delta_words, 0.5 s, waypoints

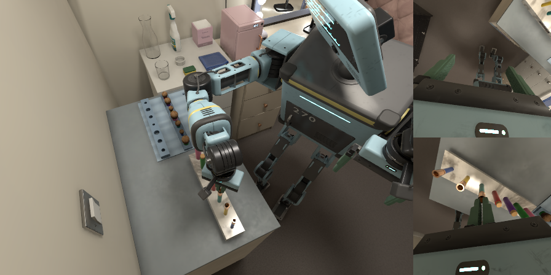R 39 664 267, 0 100 1, -92 0 40, 5. L 361 476 204, 0 100 0, -73 0 69, 110. Base. Camera 818, -1 82 58, 100 1 0

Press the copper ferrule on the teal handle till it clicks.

R left 1 down 30 tipaway 0 open 2 L right 0 tipaway 0 B500500500
